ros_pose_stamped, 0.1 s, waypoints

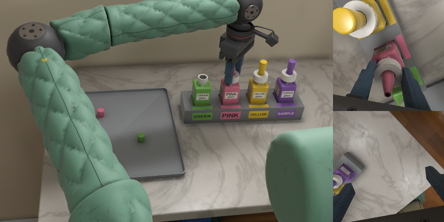R 760 -237 281, 0 0 -100, -34 -94 0, 110. L 752 104 131, 0 0 -100, -88 47 0, 38. Camera -261 214 829, 77 5 -64, 10 -99 4
right_pose: {position: {x: 0.7598, y: -0.2371, z: 0.2810}, orientation: {x: 0.985, y: -0.174, z: 0.000, w: 0.001}}
right_gripper: {position: 0.1100}
left_pose: {position: {x: 0.7518, y: 0.1042, z: 0.1314}, orientation: {x: 0.516, y: -0.857, z: 0.001, w: 0.000}}
left_gripper: {position: 0.0384}

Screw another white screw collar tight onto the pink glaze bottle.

right_pose: {position: {x: 0.7600, y: -0.2379, z: 0.2810}, orientation: {x: 0.986, y: -0.169, z: 0.000, w: 0.002}}
left_pose: {position: {x: 0.7525, y: 0.1052, z: 0.1299}, orientation: {x: 0.185, y: -0.983, z: -0.001, w: -0.002}}
left_gripper: {position: 0.0306}
